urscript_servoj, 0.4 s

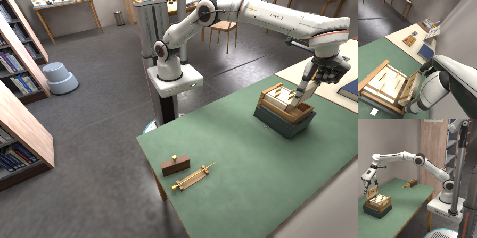R joints -25 47 51 -117 -85 123, 660 430 1040, 1 2 -100, -13 99 2, 83, tips 22 -2 177, 21 140 179, 9 64 89, -15 60 80, -31 59 72. Torso joints 518. Base. Camera 1010 -312 1492, -67 25 -70, 40 91 -6
servoj([-0.4348, 0.8212, 0.8933, -2.0500, -1.4887, 2.1487])
rq_move(99)
set_thumb([0.022, -0.002, 0.177])
set_index([0.021, 0.140, 0.179])
set_middle([0.009, 0.064, 0.089])
set_ring([-0.015, 0.060, 0.080])
set_little([-0.031, 0.059, 0.072])
set_torso([0.518])
set_base([0.000, 0.000, 0.0000])

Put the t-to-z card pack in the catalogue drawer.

servoj([-0.3998, 0.8263, 0.9915, -1.9642, -1.4330, 2.0085])
rq_move(127)
set_thumb([0.022, 0.013, 0.178])
set_index([0.022, 0.125, 0.181])
set_ring([-0.015, 0.061, 0.079])
set_little([-0.030, 0.059, 0.073])
